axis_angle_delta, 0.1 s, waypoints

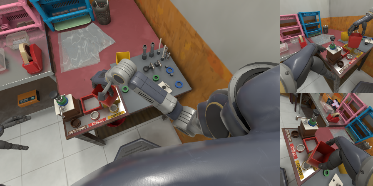R 429 29 184, -1 7 -100, 77 63 4, 80, tips 16 2 124, 24 99 126, 6 95 125, -10 43 56, -22 42 51. L 349 374 192, 4 -61 -79, -92 28 -26, 96, tips 15 12 123, 21 -106 124, 4 -106 125, -13 -107 122, -28 -104 102. Base. Head -22 64. Camera 90 -21 763, 41 -16 -90, -37 -93 0

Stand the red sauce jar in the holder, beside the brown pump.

right position: 1.0 3.4 0.1; rotation: 0.08 -0.04 -1.00 13.8; gripper: 6.5; thumb: 0.1 2.3 -0.1; index: -0.1 -0.6 0.2; middle: 0.0 -1.2 -0.1; ring: 0.0 -0.1 0.0; little: 0.1 -0.1 0.1
left position: 0.0 -0.1 0.0
base: 0.0 0.0 0.0
head: 0.3 -0.2
